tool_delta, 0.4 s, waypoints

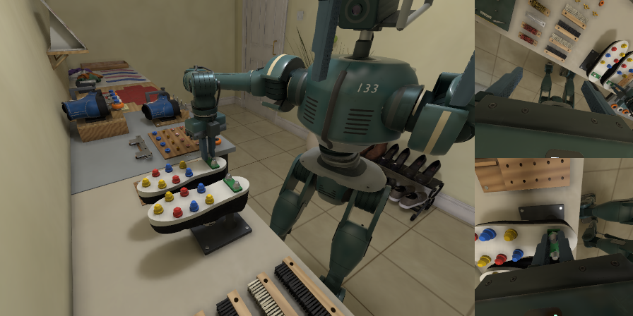R -87 354 605, 0 100 0, 75 0 66, 16. L 136 46 225, 0 100 0, -74 0 68, 110. Base. Camera 527, 0 52 86, 100 -1 0

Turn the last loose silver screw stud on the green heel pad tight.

R500500500500500500510
